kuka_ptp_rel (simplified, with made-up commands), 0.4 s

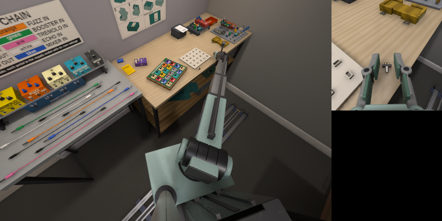R joints 38 79 189 189 37 -21 138, 883 -588 43, 81 -36 -46, -40 -92 0, 28. Torso joints 687. Base. Camera 18 152 790, 47 -13 -87, -27 -96 0

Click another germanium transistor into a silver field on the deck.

PTP_REL {A1 -0.08, A2 -1.36, A3 1.6, A4 1.6, A5 1.57, A6 1.31, A7 -1.57}
